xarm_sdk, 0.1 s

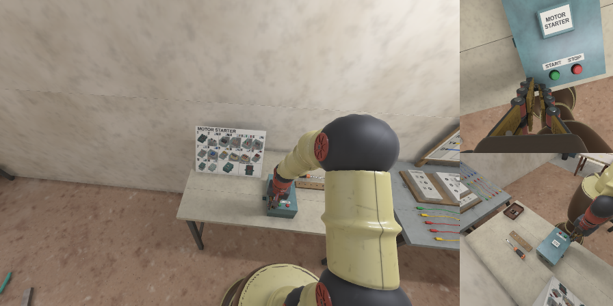R 451 -53 122, 0 0 -100, -40 -92 0, 8. Base. Camera 55 186 972, 66 -4 -75, -6 -100 0
arm.set_servo_cartesian([451.2, -53.4, 121.6, 179.9, 0.0, -23.8])
arm.set_gripper_position(48)
base.move(0.0, 0.0, 0.0)

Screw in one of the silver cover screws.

arm.set_servo_cartesian([453.3, -50.0, 122.2, 180.0, 0.2, -55.5])
arm.set_gripper_position(0)
